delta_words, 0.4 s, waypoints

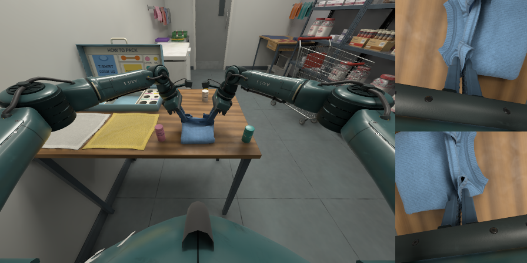R 57 356 482, -38 93 4, 1 -4 100, 5. L -60 353 484, 38 92 5, 0 5 -100, 6. Base. Head 0 42. Camera 409, 0 67 74, 100 0 0

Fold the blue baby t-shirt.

R down 16 away 10 tipnear 3 tipright 1 close 5 L down 17 away 11 tipnear 3 tipleft 1 open 1 B500500500
